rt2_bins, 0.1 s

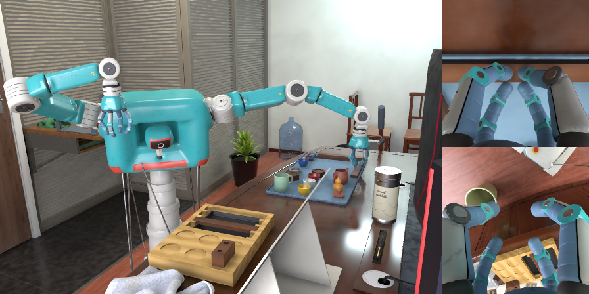R 310 -138 280, -1 0 -100, 24 97 0, 51, tips 0 -32 123, 32 0 123, 0 32 123, -32 0 123. L 177 845 36, 0 0 -100, 99 13 0, 14, tips 0 13 123, 13 0 123, 0 -14 123, -13 0 123. Base. Camera 1635 4 564, -95 16 -26, 17 98 -3

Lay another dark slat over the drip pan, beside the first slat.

0 128 128 128 128 128 128 152 128 128 128 128 128 128 128 128 128 128 128 128 128 128 126 128 128 128 228 128 128 128 128 128 128 128 128 128 128 128 128 128 128 128
